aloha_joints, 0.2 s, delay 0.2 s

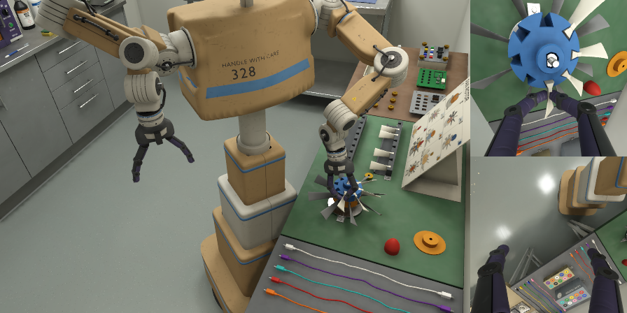R joints -15 131 20 133 -61 28 63, 272 -386 1167, 0 0 -100, 0 100 0, 126, tips 0 -74 146, 0 74 147. L joints 75 10 -115 96 -64 -36 35, 368 137 880, 30 4 -95, 73 63 26, 0, tips 0 7 145, 0 -7 146. Torso joints 640. Base. Camera 1056 -497 1809, -72 28 -63, 42 90 -8
[1.307, 0.177, -2.015, 1.668, -1.115, -0.621, 0.604, 0.00, 0.000, 0.007, 0.145, 0.000, -0.007, 0.146, -0.263, 2.290, 0.346, 2.322, -1.057, 0.483, 1.107, 1.00, 0.000, -0.074, 0.146, 0.000, 0.074, 0.147, 0.640, 0.000, 0.000, 0.000]

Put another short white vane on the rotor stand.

[1.288, 0.173, -2.025, 1.642, -1.089, -0.630, 0.579, 0.00, 0.000, -0.014, 0.131, 0.000, 0.025, 0.123, -0.263, 2.290, 0.347, 2.323, -1.057, 0.483, 1.107, 1.00, 0.000, -0.074, 0.146, 0.000, 0.074, 0.147, 0.640, 0.000, 0.000, 0.000]
